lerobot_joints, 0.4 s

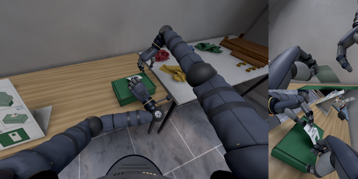R joints 84 6 -54 28 93 -103 -90, 641 -80 918, 0 0 -100, -42 91 0, 33, tips 15 23 124, 21 71 125, 4 71 125, -13 71 121, -27 73 110. L joints 43 -2 -81 86 -76 -115 97, 536 -3 923, 90 39 -20, -2 -42 -91, 0, tips 16 -43 124, 22 -52 125, 4 -49 125, -12 -46 121, -28 -49 109. Torso joints 594. Base. Head 0 49. Camera 128 0 1303, 66 0 -75, 0 -100 0
{"right_j1.pos": 83.8, "right_j2.pos": 5.7, "right_j3.pos": -53.6, "right_j4.pos": 27.8, "right_j5.pos": 92.7, "right_j6.pos": -102.8, "right_j7.pos": -89.9, "right_grip.pos": 35, "right_thumb_x.pos": 15.1, "right_thumb_y.pos": 22.6, "right_thumb_z.pos": 124.3, "right_index_x.pos": 20.8, "right_index_y.pos": 71.0, "right_index_z.pos": 125.4, "right_middle_x.pos": 3.9, "right_middle_y.pos": 70.7, "right_middle_z.pos": 125.3, "right_ring_x.pos": -12.8, "right_ring_y.pos": 71.1, "right_ring_z.pos": 121.5, "right_little_x.pos": -27.4, "right_little_y.pos": 73.0, "right_little_z.pos": 109.6, "left_j1.pos": 42.6, "left_j2.pos": -1.9, "left_j3.pos": -80.9, "left_j4.pos": 85.9, "left_j5.pos": -75.7, "left_j6.pos": -115.1, "left_j7.pos": 97.3, "left_grip.pos": 0, "left_thumb_x.pos": 15.7, "left_thumb_y.pos": -42.7, "left_thumb_z.pos": 123.8, "left_index_x.pos": 21.8, "left_index_y.pos": -52.0, "left_index_z.pos": 124.7, "left_middle_x.pos": 4.3, "left_middle_y.pos": -48.6, "left_middle_z.pos": 124.9, "left_ring_x.pos": -12.3, "left_ring_y.pos": -46.1, "left_ring_z.pos": 120.7, "left_little_x.pos": -27.9, "left_little_y.pos": -49.3, "left_little_z.pos": 109.4, "t1.pos": 593.7, "forward.pos": 0.0, "left.pos": 0.0, "turn_left.pos": 0.0, "pan.pos": 0.1, "tilt.pos": 48.6}

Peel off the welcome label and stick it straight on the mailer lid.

{"right_j1.pos": 82.0, "right_j2.pos": 6.2, "right_j3.pos": -53.3, "right_j4.pos": 33.8, "right_j5.pos": 93.1, "right_j6.pos": -101.7, "right_j7.pos": -85.3, "right_grip.pos": 35, "right_thumb_x.pos": 14.9, "right_thumb_y.pos": 22.7, "right_thumb_z.pos": 124.3, "right_index_x.pos": 20.8, "right_index_y.pos": 71.1, "right_index_z.pos": 125.3, "right_middle_x.pos": 3.9, "right_middle_y.pos": 70.6, "right_middle_z.pos": 124.8, "right_ring_x.pos": -12.8, "right_ring_y.pos": 71.2, "right_ring_z.pos": 121.5, "right_little_x.pos": -27.3, "right_little_y.pos": 72.9, "right_little_z.pos": 109.6, "left_j1.pos": 41.3, "left_j2.pos": -3.7, "left_j3.pos": -78.8, "left_j4.pos": 83.1, "left_j5.pos": -78.0, "left_j6.pos": -115.5, "left_j7.pos": 96.6, "left_grip.pos": 0, "left_thumb_x.pos": 18.5, "left_thumb_y.pos": -51.6, "left_thumb_z.pos": 120.8, "left_index_x.pos": 20.8, "left_index_y.pos": -45.3, "left_index_z.pos": 121.9, "left_middle_x.pos": 4.8, "left_middle_y.pos": -45.5, "left_middle_z.pos": 122.6, "left_ring_x.pos": -12.2, "left_ring_y.pos": -46.0, "left_ring_z.pos": 120.7, "left_little_x.pos": -27.8, "left_little_y.pos": -49.3, "left_little_z.pos": 109.4, "t1.pos": 593.6, "forward.pos": 0.1, "left.pos": 0.0, "turn_left.pos": 0.0, "pan.pos": 0.0, "tilt.pos": 48.6}
